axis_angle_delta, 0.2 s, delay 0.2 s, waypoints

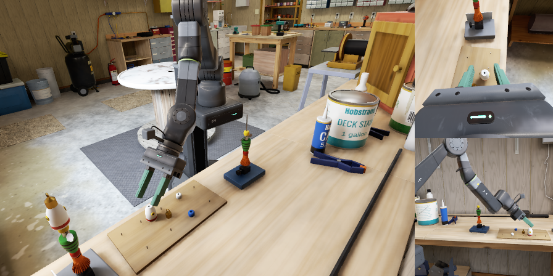R 552 -554 84, 26 -67 -69, -93 -37 0, 45. Camera 1022 -670 495, -74 48 -48, 56 82 -4

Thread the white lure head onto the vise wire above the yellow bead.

position: 0.0 0.0 -1.5; rotation: -0.55 -0.31 -0.77 0.2
